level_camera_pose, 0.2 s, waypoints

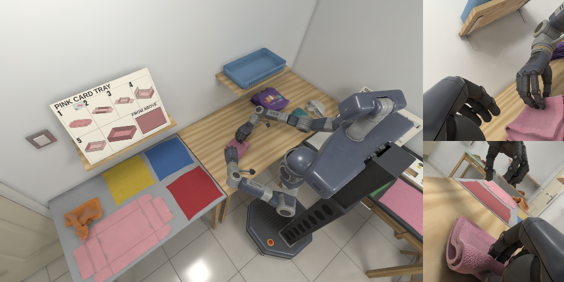R 234 1194 852, -31 89 -33, -60 -45 -66, 8, tips 15 38 122, 21 61 125, 4 62 124, -13 59 122, -28 61 109. L 162 1103 687, 11 81 58, 10 57 -81, 34, tips 15 -22 124, 21 -72 125, 4 -71 125, -13 -72 121, -28 -74 109. Base. Camera 1225, 2 81 58, 100 -2 0
R559799463469589467440455434008t500500500i500500500m500500500r500500500l500500500 L541776422511581558510557419034t500500500i500500500m500500500r500500500l500500500 B500500500

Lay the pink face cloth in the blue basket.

R560795464467588465440452436000t502509497i500493498m500497499l500499500 Li500501500l500501500
